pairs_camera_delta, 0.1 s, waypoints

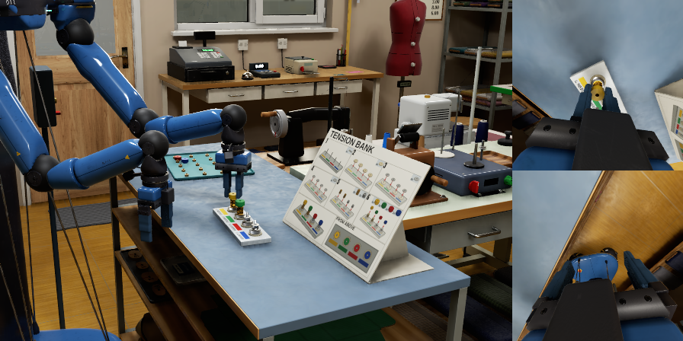R -255 152 1577, -1 96 29, -36 27 -90, 94. L -66 65 1787, -1 96 29, 96 9 -27, 24. Base. Camera 652, 1 -96 -29

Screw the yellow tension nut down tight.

R: position x=+0 y=+0 z=+0 | L: position x=+0 y=+0 z=+0 rotation rx=-0.3 ry=+25.7 rz=+7.8 grip=-12 | base forward=+0 left=-1 turn_left=+0.0
